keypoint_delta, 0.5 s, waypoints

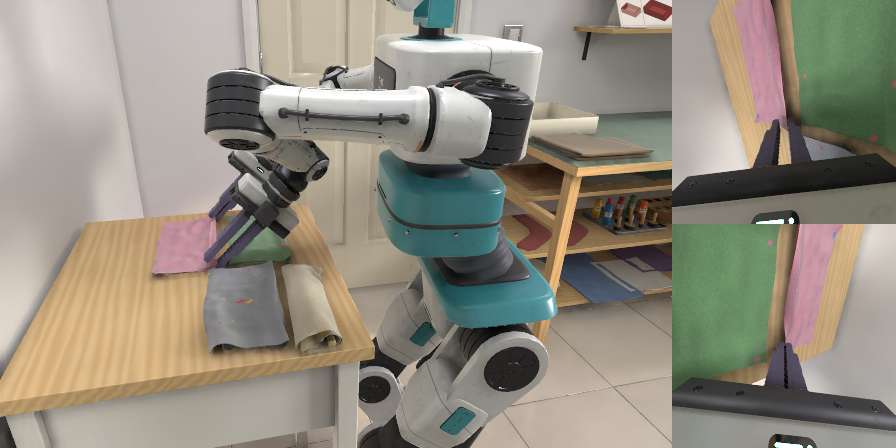R -277 451 1049, -69 71 -16, -69 -71 -15, 2. L -229 448 828, -69 70 -16, 69 71 16, 15. Base. Camera 1270, 0 41 91, 100 0 0

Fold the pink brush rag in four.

R500492500512512503490490498 L502494500497497500503504501
